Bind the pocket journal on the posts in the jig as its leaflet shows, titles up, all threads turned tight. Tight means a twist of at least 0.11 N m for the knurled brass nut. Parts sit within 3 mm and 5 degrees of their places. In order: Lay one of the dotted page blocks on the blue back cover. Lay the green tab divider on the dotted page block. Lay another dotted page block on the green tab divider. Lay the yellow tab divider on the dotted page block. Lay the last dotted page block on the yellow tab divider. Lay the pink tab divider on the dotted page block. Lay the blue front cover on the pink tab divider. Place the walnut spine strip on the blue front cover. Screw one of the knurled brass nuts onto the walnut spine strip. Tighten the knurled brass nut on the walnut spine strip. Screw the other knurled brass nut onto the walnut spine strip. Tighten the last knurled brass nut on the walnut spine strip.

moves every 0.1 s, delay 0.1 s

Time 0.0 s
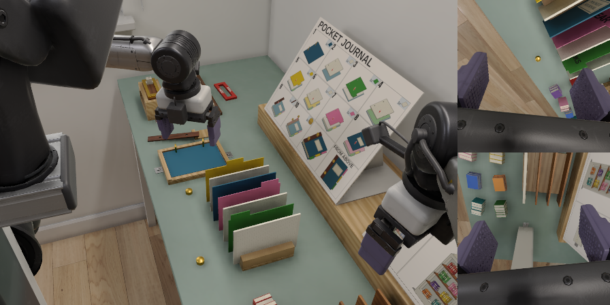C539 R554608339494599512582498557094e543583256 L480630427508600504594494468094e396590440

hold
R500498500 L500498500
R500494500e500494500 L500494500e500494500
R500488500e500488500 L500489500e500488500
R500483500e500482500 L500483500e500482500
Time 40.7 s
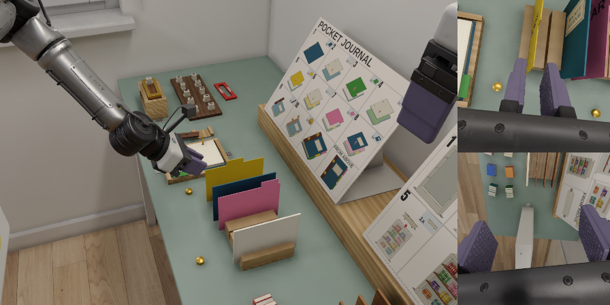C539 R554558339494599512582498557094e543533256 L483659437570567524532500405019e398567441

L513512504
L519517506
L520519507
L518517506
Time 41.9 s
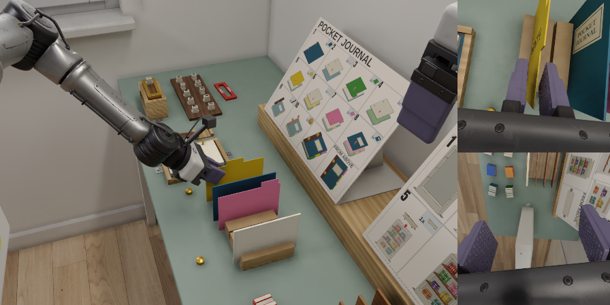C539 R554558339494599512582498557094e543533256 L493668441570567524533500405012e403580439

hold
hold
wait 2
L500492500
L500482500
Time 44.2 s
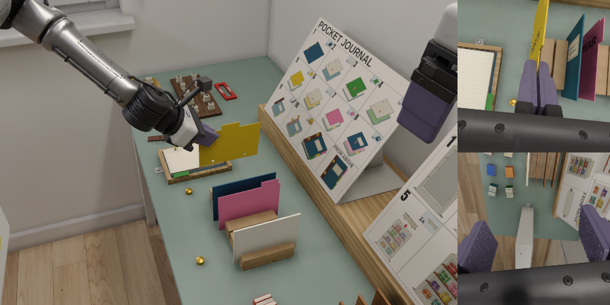C539 R554558339494599512582498557094e543533256 L489644444566566536531520407001e398561441

L485507509519500506500
L485507509519500507500
L485507508520499507500
L485506509520499507500
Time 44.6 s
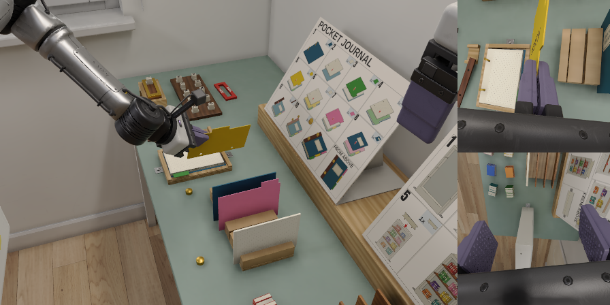C539 R554558339494599512582498557094e543533256 L483647447560559553528547416001e398565441

L486508510520500507500
L486510511519500507500
L487513513519500506500
L487516515519500506500
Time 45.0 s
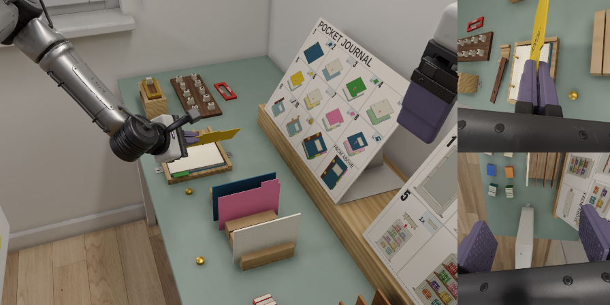C539 R554558339494599512582498557094e543533256 L477650452555548569523571433001e399570440

L488520518519500507500
L489523520519500507500e509524496
L490525521520500507500
L490525521520500506500
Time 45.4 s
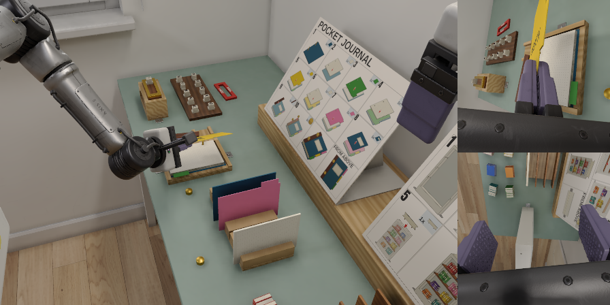C539 R554558339494599512582498557094e543533256 L472659459552532579515588455001e402581439

L489526520518500506500
L490526519516500506500
L493524515511499504500
L496521509
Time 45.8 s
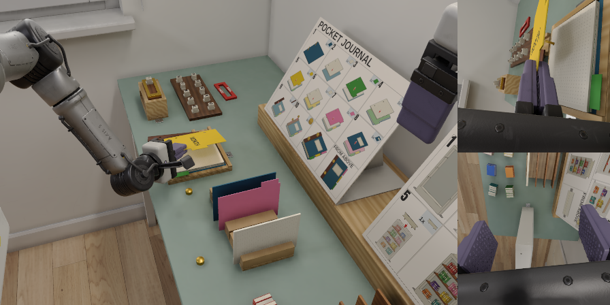C539 R554558339494599512582498557094e543533256 L468669468550516585507597478001e406593435

L498513504501500500500
hold
hold
hold
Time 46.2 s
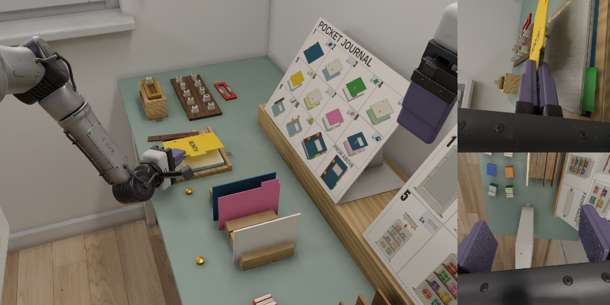C539 R554558339494599512582498557094e543533256 L467674469550514586507598481001e407595433

hold
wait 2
L500501500
L500503499
L500505499
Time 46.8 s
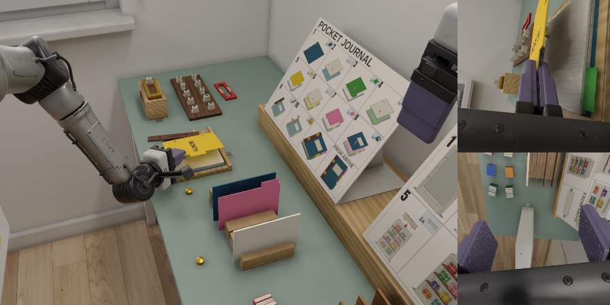C539 R554558339494599512582498557094e543533256 L467674469550514586507598480001e407596433

L500505499
L500505499
L500505500
L500505500
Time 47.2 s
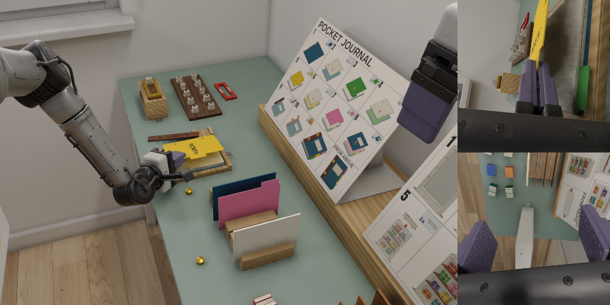C539 R554558339494599512582498557094e543533256 L467676469550514586507598481001e407597432

L500506500
L500506499
L500506499
L500504499
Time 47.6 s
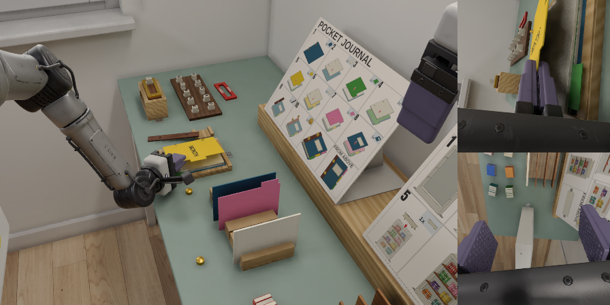C539 R554558339494599512582498557094e543533256 L467679469549513586507598481001e408599432

hold
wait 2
L500501500499500501515
hold
hold
